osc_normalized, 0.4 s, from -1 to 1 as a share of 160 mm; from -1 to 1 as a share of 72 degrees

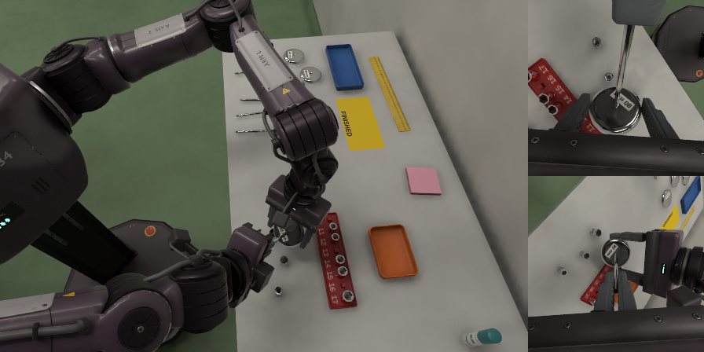R 520 195 1050, 0 65 -76, -7 76 65, 5. L 521 275 958, 0 -25 -97, -100 0 0, 69. Camera 632 39 1623, -30 41 -86, 82 58 -1

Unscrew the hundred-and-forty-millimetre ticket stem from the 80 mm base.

[0.000, -0.001, 0.000, -0.003, -0.030, 0.038, 1.00, -0.001, 0.002, 0.000, 0.000, 0.000, 0.000, -0.08]
